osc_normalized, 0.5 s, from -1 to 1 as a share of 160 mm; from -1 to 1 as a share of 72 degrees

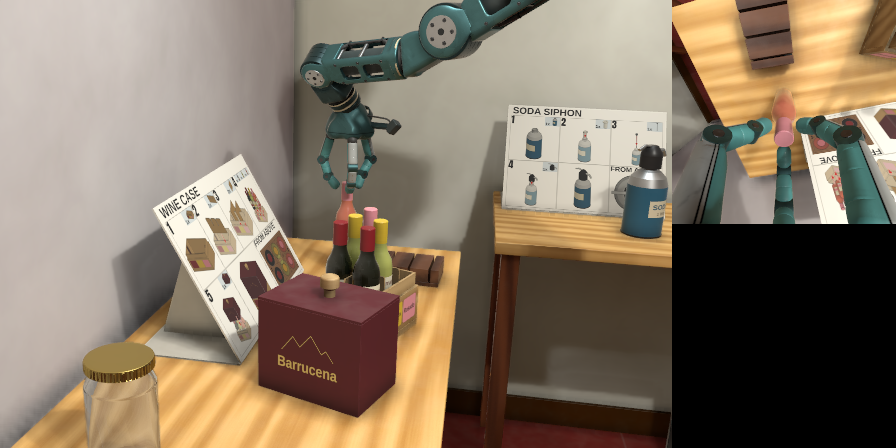R 575 -135 187, 0 0 -100, 50 87 0, 34, tips 0 -25 152, 22 13 152, -22 13 152. Base. Camera 28 1242 537, 37 -89 -28, -92 -39 2

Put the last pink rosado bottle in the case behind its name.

[0.001, -0.001, -0.002, 0.000, 0.000, 0.000, 0.68, 0.000, 0.027, 0.000, -0.017, -0.011, 0.000, 0.020, -0.015, 0.000, 0.000, 0.000, 0.000]
